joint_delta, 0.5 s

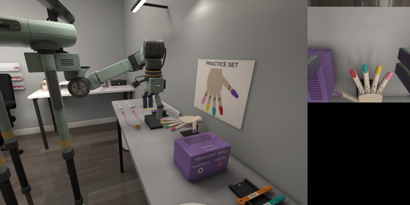R joints 14 112 80 99 67 95 79, 408 -449 179, 0 0 -100, 27 96 0, 120. Torso joints 619. Base. Camera 77 -890 397, 58 76 -30, 80 -60 1

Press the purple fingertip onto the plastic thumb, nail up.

done
